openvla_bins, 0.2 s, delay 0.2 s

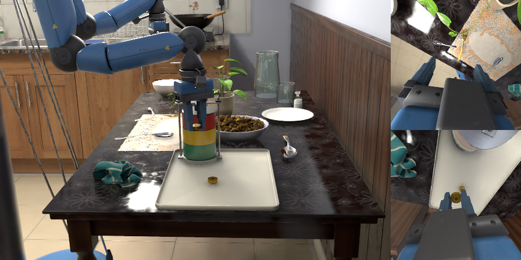R 1 -14 1293, 5 96 29, 91 -16 37, 26. L -147 -310 1915, 3 96 30, 32 27 -91, 94. Base. Camera 525, -3 -96 -29

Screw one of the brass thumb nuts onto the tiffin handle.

115 102 152 124 67 102 0 128 128 128 128 128 128 255 128 128 128
